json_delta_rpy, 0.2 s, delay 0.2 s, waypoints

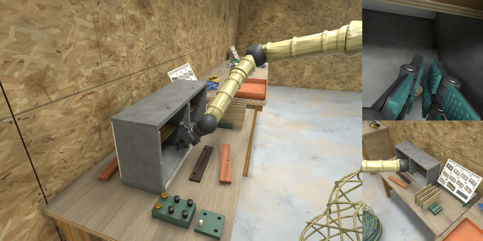R 868 -236 79, 64 -32 -70, -44 -90 1, 10. Base. Camera 695 654 632, 16 -90 -42, -99 -17 -1

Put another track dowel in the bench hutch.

{"arm": {"position": {"x": -0.1, "y": 0.1, "z": -9.6}, "rotation": {"roll": 0.0, "pitch": 0.1, "yaw": 0.1}, "grip": 0.00}}
